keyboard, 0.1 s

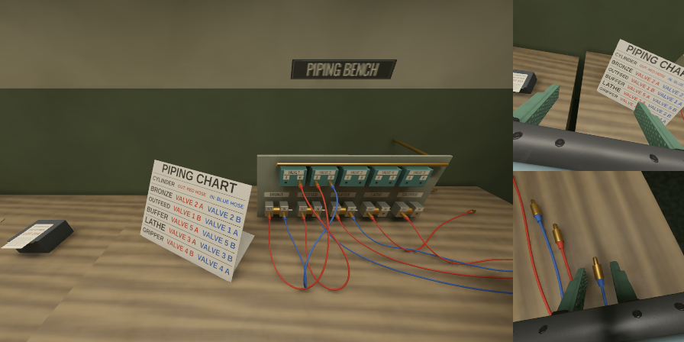R 793 508 244, 49 87 -6, -15 1 -99, 34. L -516 153 191, 9 55 83, 99 0 -11, 110. Base. Camera 1405, 0 49 87, 100 0 0

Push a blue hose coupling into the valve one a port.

R> f4 w1
